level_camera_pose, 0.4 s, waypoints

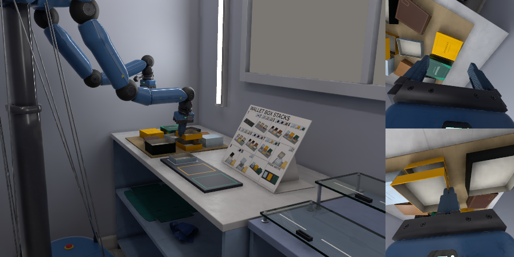R -57 422 1819, -14 95 28, -88 0 -47, 1. L -255 287 2058, 0 100 0, -65 0 76, 94. Base. Camera 513, 0 21 98, 100 -1 0
R486605705486595528412500453001 L436572765500600500435500576094 B500500500

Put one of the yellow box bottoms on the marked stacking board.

R486602691492595530404500473000 L436572764
